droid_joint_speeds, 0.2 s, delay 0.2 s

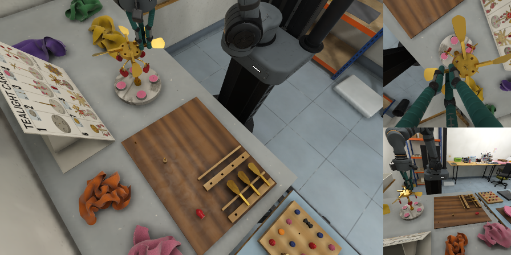R joints -11 56 9 110 -20 72 17, 428 -184 213, 1 0 -100, 99 14 1, 14. Torso joints 714. Base. Camera 708 310 700, -35 -29 -89, -75 66 8

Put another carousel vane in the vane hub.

[0.00, 0.00, 0.00, 0.00, 0.00, 0.00, 0.00, 0.77, 0.000, 0.000, 0.000, 0.00]
